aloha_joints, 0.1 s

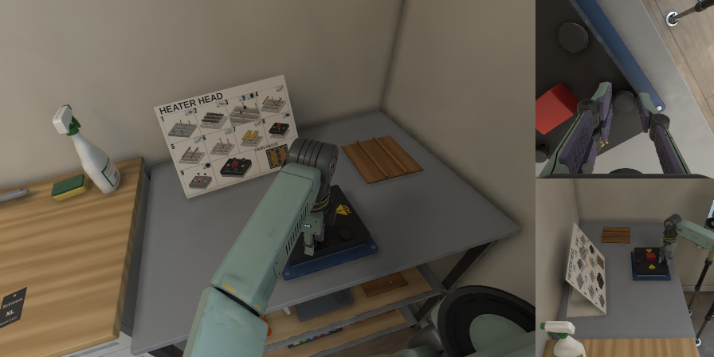R joints -95 111 65 132 58 93 -97, 514 113 933, 0 0 -100, -82 58 0, 30. Torso joints 580. Base. Camera 211 235 1459, 71 -10 -69, -25 -96 -11
[-1.662, 1.938, 1.136, 2.304, 1.015, 1.622, -1.693, 0.25, 0.580, 0.000, 0.000, 0.000]

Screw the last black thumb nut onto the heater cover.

[-1.668, 1.953, 1.142, 2.303, 1.008, 1.609, -2.216, 0.25, 0.580, 0.000, 0.000, 0.000]
